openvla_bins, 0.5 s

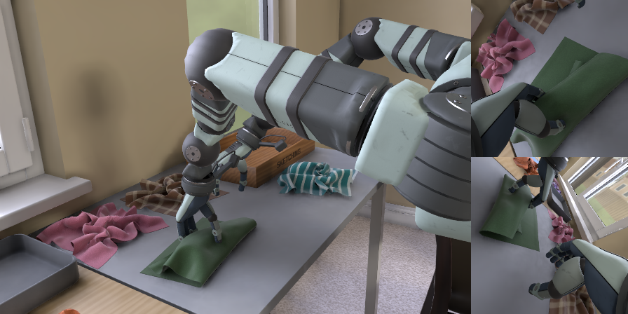R -16 78 1080, -5 95 31, -90 9 -43, 54, tips 13 6 104, 18 73 106, 3 73 105, -11 74 102. L -53 170 901, 45 89 7, 76 -34 -55, 30, tips 12 -18 104, 17 -61 105, 3 -61 105, -11 -62 103. Base. Camera 1223, -4 -94 -33

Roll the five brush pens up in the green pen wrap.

128 128 128 128 128 128 173 128 128 128 128 128 128 128 128 128 128 128 128 125 127 130 139 121 147 120 128 131 128 128 125 128 128 126 128 128 126 128 128 128 128
